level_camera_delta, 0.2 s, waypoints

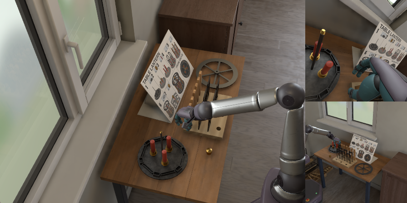R 68 1478 1081, -1 100 1, -68 -2 73, 36, tips 15 21 124, 24 73 126, 6 73 125, -10 40 66, -21 39 60. Base. Camera 1631, -4 77 64, 100 5 0

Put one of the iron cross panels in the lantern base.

R500475501t500500500i500501500m500501500r500500500l501500499 B500500500
